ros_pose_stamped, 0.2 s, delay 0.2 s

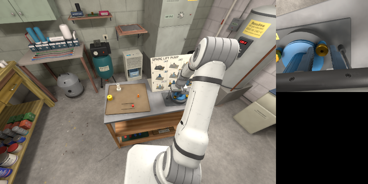R 566 -129 82, 2 -2 -100, -7 100 -2, 34. Base. Camera 3 155 730, 67 4 -74, 6 -100 0
pose: {position: {x: 0.5660, y: -0.1292, z: 0.0818}, orientation: {x: -0.033, y: 0.999, z: -0.011, w: 0.010}}
gripper: {position: 0.0336}
base: {forward: 0.0000, left: 0.0000, turn_left: 0.000}

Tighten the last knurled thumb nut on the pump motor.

pose: {position: {x: 0.5665, y: -0.1292, z: 0.0821}, orientation: {x: -0.467, y: 0.884, z: -0.012, w: 0.002}}
